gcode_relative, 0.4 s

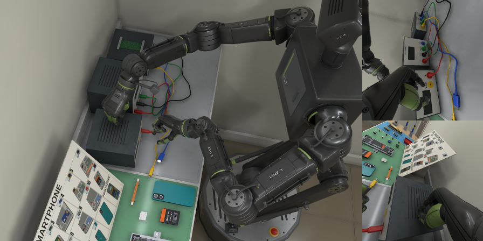R 646 -25 118, 4 4 -100, 61 79 5, 0, tips 12 39 122, 17 50 123, 7 45 63, -10 43 56, -22 42 51. L 506 24 94, 60 21 -77, -39 92 -5, 14, tips 15 -27 124, 16 -67 125, 6 -44 74, -10 -41 66, -21 -39 59. Base. Camera 562 750 1345, -10 -53 -84, -100 5 8

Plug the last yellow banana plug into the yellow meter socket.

T2 G91 G1 X6.0 Y29.7 Z-7.6 A-0.1 B1.4 C15.4 S13.6
